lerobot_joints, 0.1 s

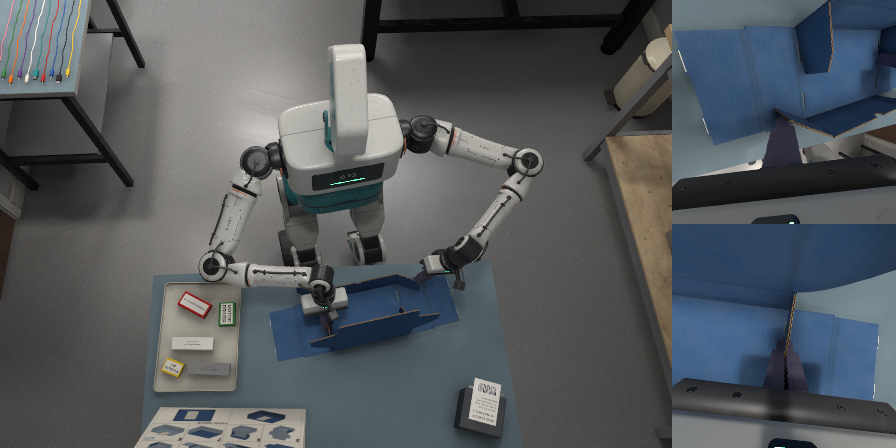R joints 65 35 -71 113 55 -95 71, 484 -129 18, 33 0 -94, -1 -100 0, 2. L joints 89 63 -98 115 103 -62 47, 404 172 32, 0 -44 -90, 0 -90 44, 0. Torso joints 292. Base. Camera 814 -216 1654, -37 11 -92, 22 98 2
{"right_j1.pos": 65.3, "right_j2.pos": 35.3, "right_j3.pos": -71.4, "right_j4.pos": 112.5, "right_j5.pos": 54.5, "right_j6.pos": -94.6, "right_j7.pos": 70.6, "right_grip.pos": 2, "left_j1.pos": 88.6, "left_j2.pos": 62.8, "left_j3.pos": -98.4, "left_j4.pos": 114.8, "left_j5.pos": 103.3, "left_j6.pos": -61.7, "left_j7.pos": 46.8, "left_grip.pos": 0, "t1.pos": 291.9, "forward.pos": 0.0, "left.pos": 0.0, "turn_left.pos": 0.0}

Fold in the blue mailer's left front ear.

{"right_j1.pos": 64.6, "right_j2.pos": 35.4, "right_j3.pos": -71.7, "right_j4.pos": 111.6, "right_j5.pos": 55.2, "right_j6.pos": -93.8, "right_j7.pos": 69.5, "right_grip.pos": 0, "left_j1.pos": 88.8, "left_j2.pos": 57.5, "left_j3.pos": -97.1, "left_j4.pos": 109.6, "left_j5.pos": 104.3, "left_j6.pos": -62.6, "left_j7.pos": 47.3, "left_grip.pos": 0, "t1.pos": 291.3, "forward.pos": 0.1, "left.pos": 0.0, "turn_left.pos": 0.0}
